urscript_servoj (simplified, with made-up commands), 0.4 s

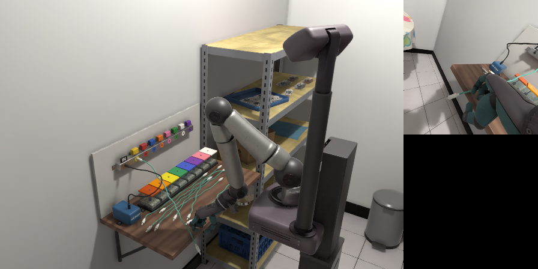R joints -22 51 -8 143 -28 -64 8, 341 169 880, 8 22 -97, 78 60 20, 11, tips 17 28 106, 18 65 108, 6 44 74, -10 40 66, -21 39 59. Torso joints 760. Base. Camera -328 1153 1854, 51 -76 -41, -83 -56 0
servoj([-0.3792, 0.8872, -0.1325, 2.4943, -0.4902, -1.1103, 0.1359])
rq_move(225)
set_thumb([0.017, 0.028, 0.106])
set_index([0.018, 0.065, 0.108])
set_middle([0.006, 0.044, 0.074])
set_ring([-0.010, 0.040, 0.066])
set_little([-0.021, 0.039, 0.059])
set_torso([0.760])
set_base([0.000, 0.000, 0.0000])

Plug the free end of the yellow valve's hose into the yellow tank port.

servoj([-0.4553, 0.8279, -0.1736, 2.4726, -0.5429, -1.0061, 0.0377])
rq_move(226)
set_thumb([0.017, 0.029, 0.107])
set_middle([0.006, 0.044, 0.075])
set_base([0.000, 0.000, -0.0001])
